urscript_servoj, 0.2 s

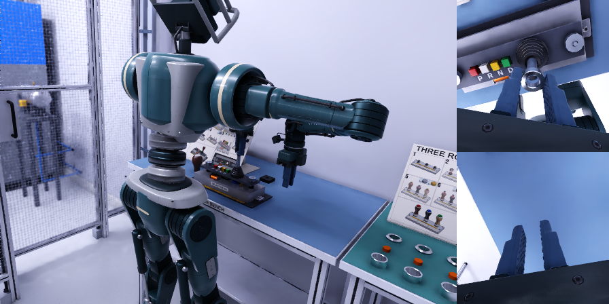R joints 86 80 -108 140 -108 76 -26, 271 -277 122, 0 1 -100, 100 -2 0, 19. L joints 83 7 -92 114 -97 90 79, 286 -48 172, 0 -1 -100, -48 -88 1, 26. Torso joints 492. Base. Camera -655 -759 540, 74 60 -30, 65 -76 8
servoj([1.4966, 1.3893, -1.8880, 2.4516, -1.8773, 1.3269, -0.4524]) # right
rq_move(211) # right
servoj([1.4499, 0.1170, -1.5976, 1.9928, -1.6949, 1.5757, 1.3736]) # left
rq_move(195) # left
set_torso([0.492])
set_base([0.000, 0.000, 0.0000])

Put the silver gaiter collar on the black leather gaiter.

servoj([1.4323, 0.1177, -1.6195, 1.9878, -1.7204, 1.5603, 1.3706]) # left
rq_move(255) # left
